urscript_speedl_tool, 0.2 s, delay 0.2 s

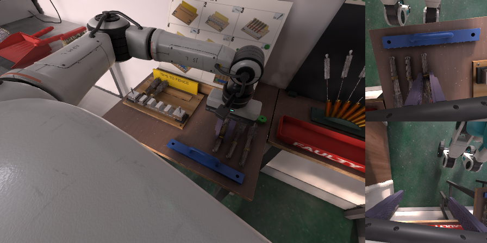R 432 229 -83, 0 100 0, -79 0 62, 128. L 130 431 279, 0 100 0, -90 0 44, 18. Base. Head 38 52. Camera 453, 0 78 62, 100 0 0

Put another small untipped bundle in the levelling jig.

speedl(in_tool([0.000, 0.000, 0.000, 0.00, 0.00, 0.00]), a=5) # right
rq_move(0) # right
speedl(in_tool([-0.014, 0.117, -0.146, -0.01, 0.05, 0.04]), a=5) # left
rq_move(255) # left
set_base([0.000, 0.000, 0.00])
set_head([0.00, 0.00])
